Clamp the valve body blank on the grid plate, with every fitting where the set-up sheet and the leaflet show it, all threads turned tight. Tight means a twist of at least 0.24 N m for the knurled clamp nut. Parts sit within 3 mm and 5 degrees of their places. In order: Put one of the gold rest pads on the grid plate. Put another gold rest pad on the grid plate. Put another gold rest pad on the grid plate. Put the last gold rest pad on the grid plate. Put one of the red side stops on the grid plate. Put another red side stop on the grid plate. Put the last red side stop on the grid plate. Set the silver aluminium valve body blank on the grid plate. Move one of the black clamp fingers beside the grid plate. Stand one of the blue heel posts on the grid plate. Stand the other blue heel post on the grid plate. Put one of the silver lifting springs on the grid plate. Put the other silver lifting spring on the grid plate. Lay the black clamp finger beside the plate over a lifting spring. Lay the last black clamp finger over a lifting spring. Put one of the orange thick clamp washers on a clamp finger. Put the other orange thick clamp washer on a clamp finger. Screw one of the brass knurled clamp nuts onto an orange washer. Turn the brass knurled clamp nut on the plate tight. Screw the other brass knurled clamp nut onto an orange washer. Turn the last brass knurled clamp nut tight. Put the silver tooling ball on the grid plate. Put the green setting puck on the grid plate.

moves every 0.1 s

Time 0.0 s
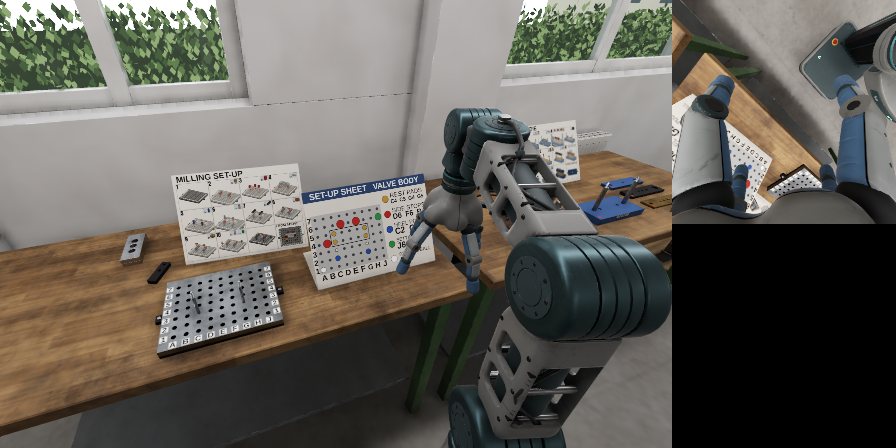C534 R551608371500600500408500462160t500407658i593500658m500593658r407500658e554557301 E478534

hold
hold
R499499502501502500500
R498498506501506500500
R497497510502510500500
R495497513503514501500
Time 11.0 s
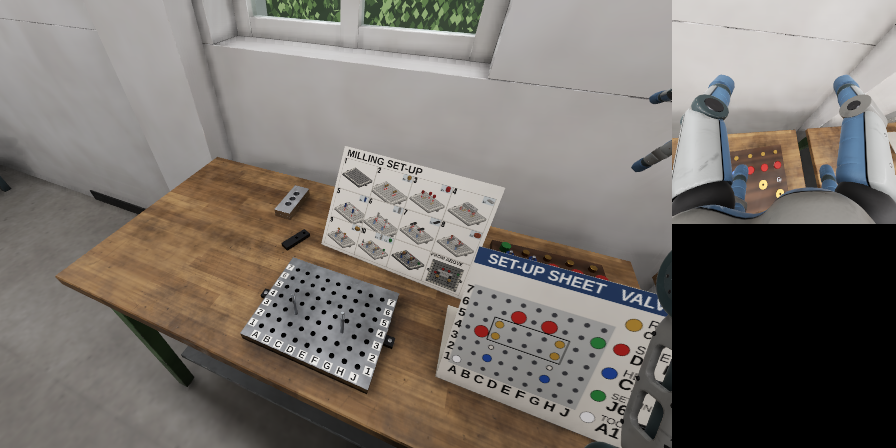C543 R661570378548566558543540419160t500407658i593500658m500593658r407500658e599568293 E524543

R498548512493507514500e501502512
R495560510491510518500e501504515
R492569505490513521500e502504517
R487574498488516523500e500504517
R482574490486517523500e498504517
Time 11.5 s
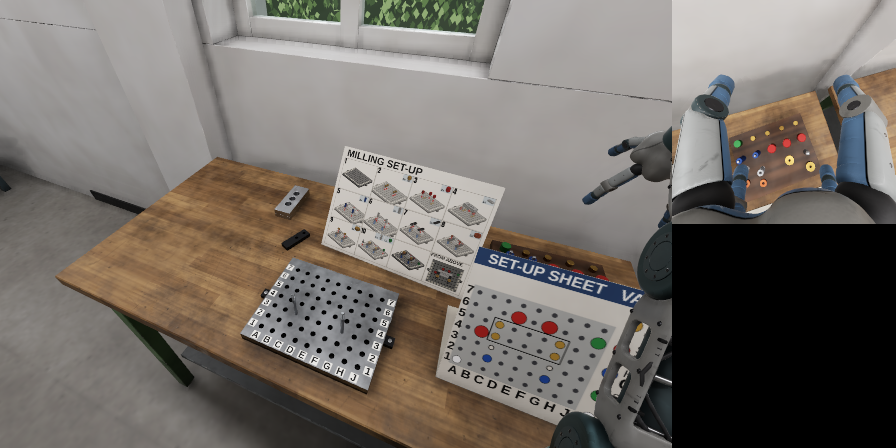C543 R657604381531588536511534407160t500407658i593500658m500593658r407500658e599569301 E524543

R477570484485518522500e497504515
R475562479485518520500e497504513
R475552477486517517500e497504510
R476540478488514513500e497503508
R481528482491510510500e498503506
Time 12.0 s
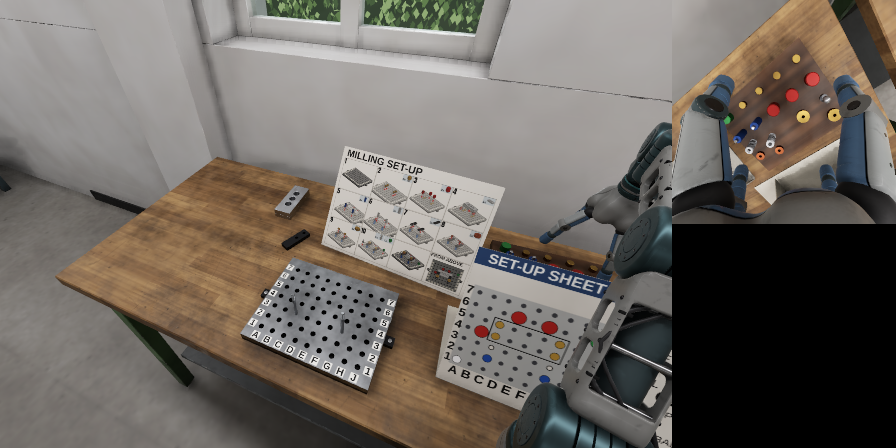C543 R643635369506600506474507404160t500407658i593500658m500593658r407500658e597571307 E524543

R488516488494506506500e499502504
R495507495497503503500
hold
hold
hold
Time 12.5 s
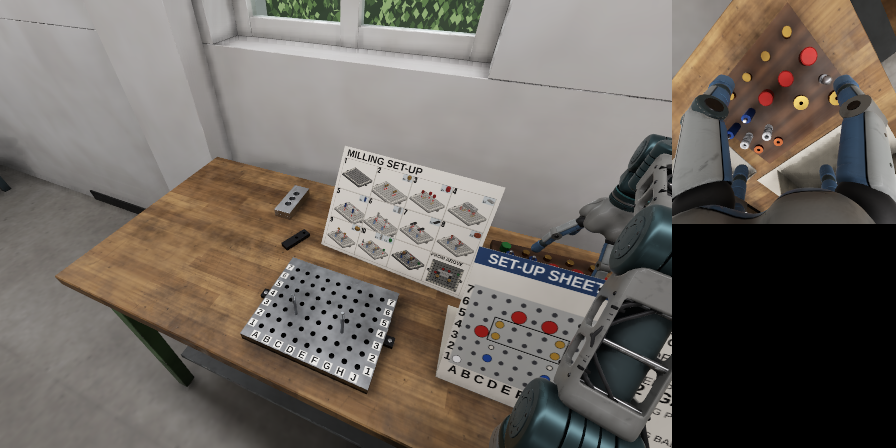C543 R640639366500600500468500405160t500407658i593500658m500593658r407500658e597572308 E524543

R501499500500497500500t500509500i491500500m500491500r509500500
R502499499501493499500t500512500i488500500m500488500r512500500
R503499499501489499500t500511500i489500500m500489500r511500500
R504499499502486499500t500511499i490500499m500490499r510500499
R506500500502483498500t500511500i489500500m500489500r511500500
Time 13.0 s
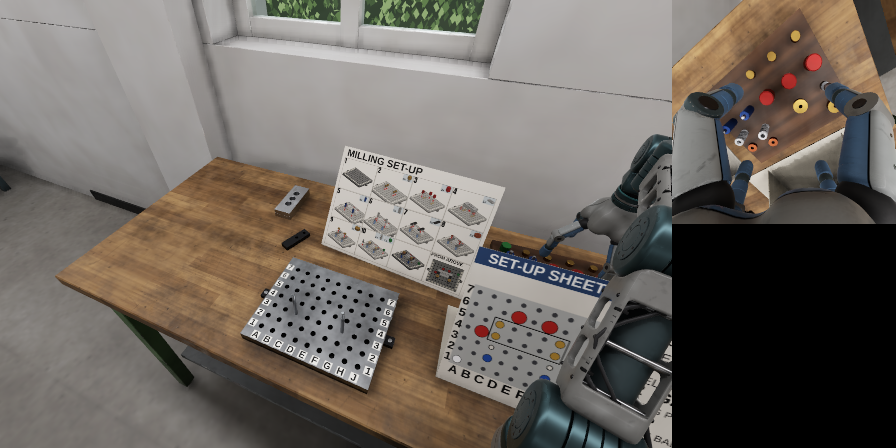C543 R641639366501600502483502402140t500421658i580500658m500580658r420500658e597571307 E524543

R507499499502482498500t500511500i489500500m500489500r511500500
R506499499502481498500t500512500i489500500m500489500r511500500
R506499499502481498500t500511500i489500500m500489500r511500500
R507499499501481498500t500511500i489500500m500489500r511500500
R507500500501481498500t500512500i489500500m500489500r511500500
